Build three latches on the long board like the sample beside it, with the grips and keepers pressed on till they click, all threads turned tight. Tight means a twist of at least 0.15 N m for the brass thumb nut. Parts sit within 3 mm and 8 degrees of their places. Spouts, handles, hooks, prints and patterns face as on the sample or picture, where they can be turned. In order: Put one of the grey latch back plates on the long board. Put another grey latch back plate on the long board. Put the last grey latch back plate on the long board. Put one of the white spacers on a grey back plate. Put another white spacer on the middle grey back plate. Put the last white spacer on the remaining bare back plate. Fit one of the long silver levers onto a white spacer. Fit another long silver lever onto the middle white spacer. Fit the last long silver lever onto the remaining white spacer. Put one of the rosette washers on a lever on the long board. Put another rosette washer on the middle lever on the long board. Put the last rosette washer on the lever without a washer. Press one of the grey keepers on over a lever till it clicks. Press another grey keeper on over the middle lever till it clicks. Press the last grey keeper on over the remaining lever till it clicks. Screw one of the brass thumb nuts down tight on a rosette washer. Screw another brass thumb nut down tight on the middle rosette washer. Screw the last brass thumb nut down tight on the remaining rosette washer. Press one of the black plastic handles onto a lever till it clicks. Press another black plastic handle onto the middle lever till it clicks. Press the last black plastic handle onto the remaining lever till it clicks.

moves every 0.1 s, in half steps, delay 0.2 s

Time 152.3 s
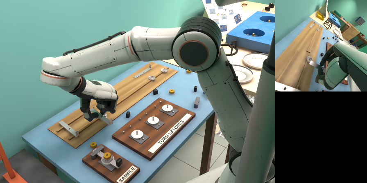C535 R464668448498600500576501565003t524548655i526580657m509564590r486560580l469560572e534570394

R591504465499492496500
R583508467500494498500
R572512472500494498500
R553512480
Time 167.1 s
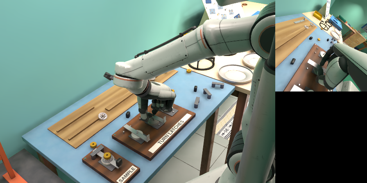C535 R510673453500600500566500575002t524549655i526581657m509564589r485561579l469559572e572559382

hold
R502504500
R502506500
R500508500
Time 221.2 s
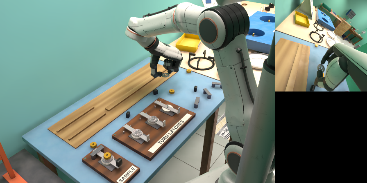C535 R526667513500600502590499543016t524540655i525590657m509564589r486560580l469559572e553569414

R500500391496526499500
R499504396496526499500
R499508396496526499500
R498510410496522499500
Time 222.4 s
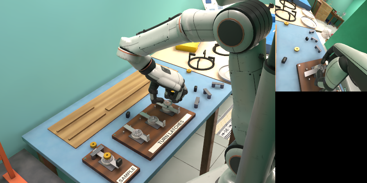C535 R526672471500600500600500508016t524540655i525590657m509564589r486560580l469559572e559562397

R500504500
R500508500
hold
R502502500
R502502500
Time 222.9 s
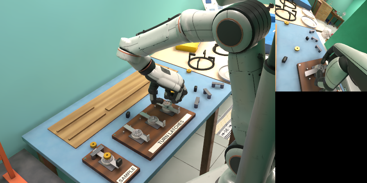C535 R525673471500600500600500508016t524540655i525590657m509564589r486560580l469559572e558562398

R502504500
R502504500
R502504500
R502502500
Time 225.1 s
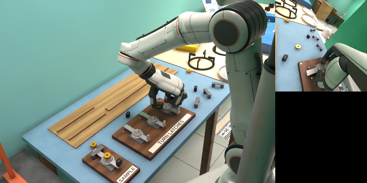C535 R525677471500600500600500508016t524540655i525591657m509564589r486560580l469559572e557563399

R502496500500502500500t500498500i500502500
R502486500t500497500i500503500
R502472500500504500500t499493500i499508500m500498507r500497504l500499502
R507442503500514500500t499495500m500497510r500498509l501497507
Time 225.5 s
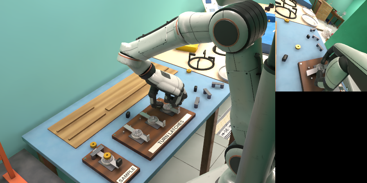C535 R525677471500600500600500508017t524539655i525591657m509564589r486560580l469559572e557563399

R514418507498522500500m500498510r500500507l501498505
R531424522498530500500m500500508r500499504l501498507
R549444534500534500500m500501506r500500503l501499506
R556472539500532500500l501499505
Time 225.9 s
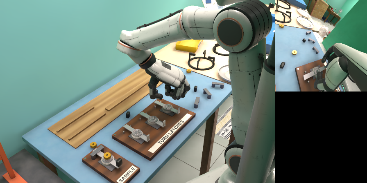C535 R527665472500600500600500499025t523533655i524599657m509561599r486558587l469557578e559562397

R551494534500526500500r500500503
R536506525500520498500r500500503l500500502
R521508514500512498500l500500501
Rm500500501r500500502
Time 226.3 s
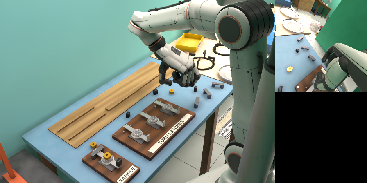C535 R537658480499600500597501476026t523533655i524599657m509562605r486558591l470555584e561563401

R504502501
hold
hold
Ri500501500
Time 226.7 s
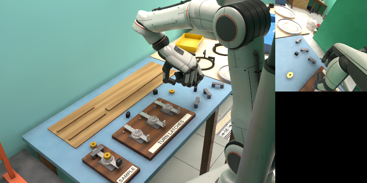C535 R540659482500600500596500471026t523533655i524599657m509562606r486557593l470555585e560563404

Rt501497505i499506507
Rt501485517i497520518
Rt500467521i498536519
Rt501462513i500534510
Rt498470502i501524500
hold
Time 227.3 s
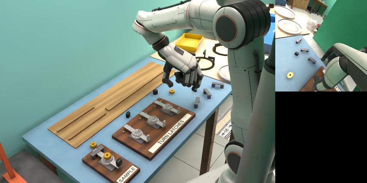C535 R540659482500600500596500471057t524515673i520625676m509562606r486557594l470555585e560563404

hold
Rt499498500
R502498498t499507501i500497501
R502494498t500513501i500492502
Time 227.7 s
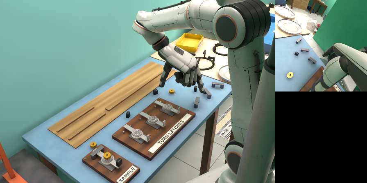C535 R540659482500600500596500471099t522485675i521649676m509562606r486557594l470555585e560563404

R502488500t500513501i500489502
R507482503t500509501i500490501
R514478507i500489500
R526480517i500490500
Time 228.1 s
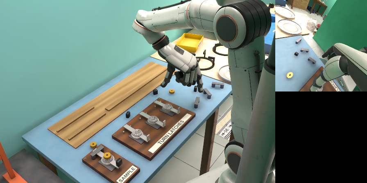C535 R540658482500600500596500471084t521496676i521640678m509562606r486557594l470555585e560563403

R537484527t500502498i500490500
R543490529t500507499i500490500
R548492530t500509499i500490499
R548494532t500511500i500490500
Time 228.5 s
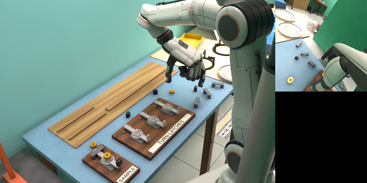C535 R545654485500600499596500471071t521501677i521626679m509562606r486557594l470555585e562563404

R546496533t500512500i500495500
R546498531t500511500i500495500
R548496530502500500500t500499500i500498500
R546496531t500501500i500493500m500500498r500500499l500500499
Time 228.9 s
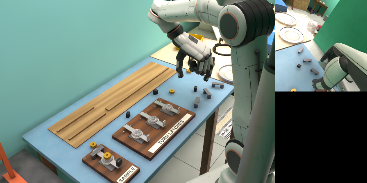C535 R555653492500600499596500471052t521515677i522613678m509562606r486557594l470555585e564563406

R548500532t500501500i500498500m499500500r499500500l501500500
R546502533t500505500
R546504531t500501500i500501500m500500501r500500501
R546506531t500503500i500496500m500500499r500500499l500500499
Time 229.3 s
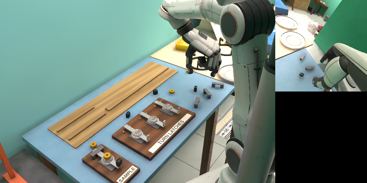C535 R565653499499600499596500471045t521519677i522608678m509562605r486557593l470555584e565564409

R546512531i499500500m501500500r500500501l499500500
R545516529t500503500i500501500l500500501
R541522528i500502500m500500501r500500501l500500501
R536528525l501500500
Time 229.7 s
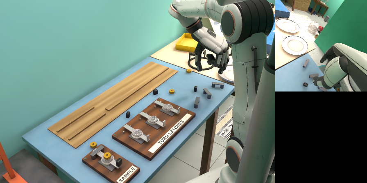C535 R574655506499600499596500471041t521522677i521607678m509562605r486557593l470555584e567566414

R533534521
R528542516
R521544512
R512542508
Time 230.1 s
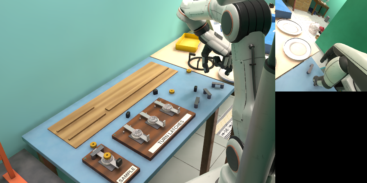C535 R583661512499600499596500471041t521524677i521609678m509562606r486557594l470555585e568568419

R505534505
R502524502
R502514498
R502504498
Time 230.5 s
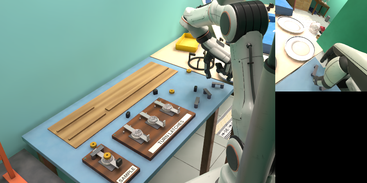C535 R586670515500600499596500471041t521524677i521609678m509562606r486557594l470555585e569570424

hold
hold
hold
R500502498
R500508498
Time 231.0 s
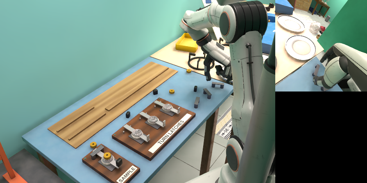C535 R586672515500600500596500471041t521524677i521609678m509562606r486557594l470555585e568571424

R500510498
R502510500
R502508500
R502510498
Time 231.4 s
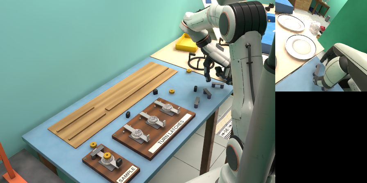C535 R586674515500600500596500471041t521524677i521609678m509562606r486557594l470555585e568571425

R500510498502500500500
R500510498
R500510498
R500508498
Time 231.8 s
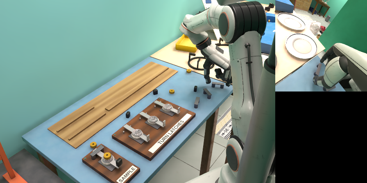C535 R586677515500600500596500471041t521524677i521609678m509562606r486557594l470555585e568571425

R502504498
R502502498
hold
hold
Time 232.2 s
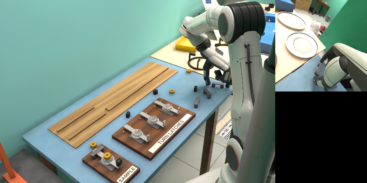C535 R586679515500600500596500471041t521524677i521609678m509562606r486557594l470555585e568572426

Rt500503500i500497500
Rt500506500i500495500
Ri500495500
Rt500505500i500495500
Rt500504500i500494500
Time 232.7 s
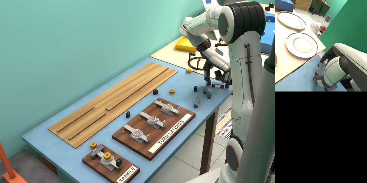C535 R586679515500600500596500471035t522528677i522606678m509562606r486557594l470555585e568572426

Rt500504500i500494500
Rt500502499i500497499
Rt500506499i500493499m500500497r500500497l500501498
Rt501511498i501489498m500499495r500500496l501500496
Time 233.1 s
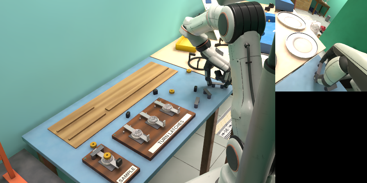C535 R586679515500600500596500471030t521530677i522602679m509562606r486557594l470555585e568572426

Rt501513498i501488498r500500496l501501496
Rt501514498i501487498m500500495r500500496l501501496
Rm500500495r500500496l501501496
Ri501487497m500500496r500501496
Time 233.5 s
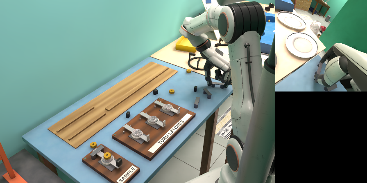C535 R586679515500600500596500471028t521531676i522600678m509561601r486557590l470556581e568572426

Rm500500496r500501496l500501497
Rm500500496r500501496l500501497
Rm500500496r500501496l500501497
R500492498m500501496r499501496l500501497
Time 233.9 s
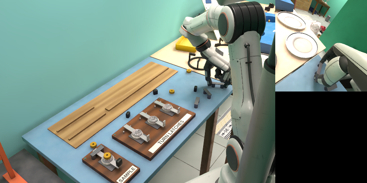C535 R586679515500600500596500471028t521531677i521600678m509561595r486558584l470558576e568572426

R498482498500498500500
R490464494500492500500m500502498r499502498
R478450484500484500500
R455446473500474500500
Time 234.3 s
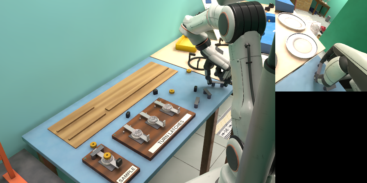C535 R585676515500600500596500472029t521531677i521600678m509562590r486559580l469559573e568571425

R434454463500468500500
R423468460500464500500
R421478456500464500500
R423488458498466500500
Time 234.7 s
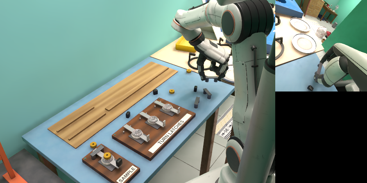C535 R574666509500600501600500492029t521531677i521600678m509564589r485560580l469559573e567566414

R421492456498466500500
R423496458498464502500
R421498456498464502500
R423498458500466502500
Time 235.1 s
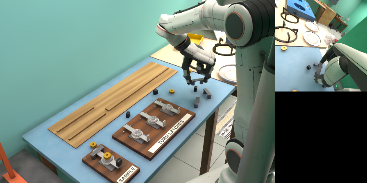C535 R557664500501600500598499519029t521531677i521600678m509564589r485560580l469559573e566562402

R421498458500464502500
R421500456498464502500
R423502458498466502500
R421502458498464502500
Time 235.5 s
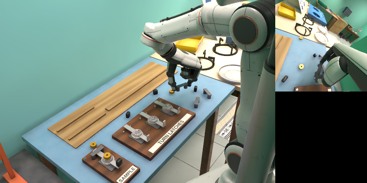C535 R540664490501600501589499545029t521531677i521600678m509564589r485560580l469559573e566560393

R425506459498466502500
R435508465498470502500
R447512473498474502500
R465514483498482502500
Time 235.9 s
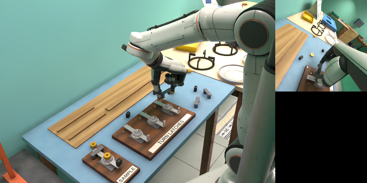C535 R523665481501600500575499566029t521531677i521600678m509564589r485560580l469559573e567559388

R484514491498490502500
R495508497t500513498i502488498r500501499l500501500
hold
hold
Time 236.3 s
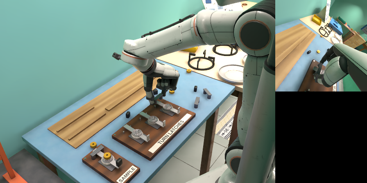C535 R516668478501600500566499575029t521531677i521600678m509564589r485560580l469559573e567559388

hold
hold
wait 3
R502502502
R503506503
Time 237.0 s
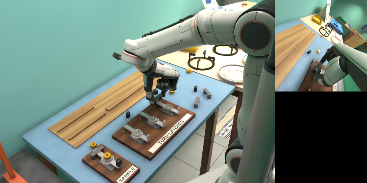C535 R516668478500600500567500575029t520532677i521600678m509564589r486561579l469560572e567559387

R502510502
R500510500
R500508500
R502506500
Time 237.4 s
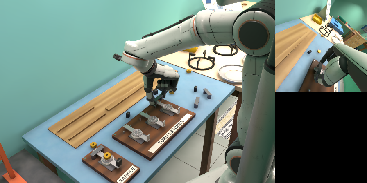C535 R516670478500600499567500575029t520532677i521600678m509564589r486561579l469560572e566560388

R502504500
R502502500
R502502500
R502504500t502514497
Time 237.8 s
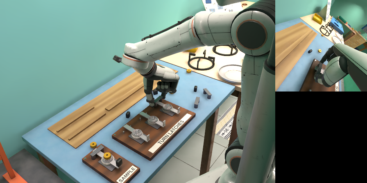C535 R516671479500600500567500575029t520532677i521600678m509564589r486561579l469560572e566560389

R502504500
R502504500
R502506500
R502506500
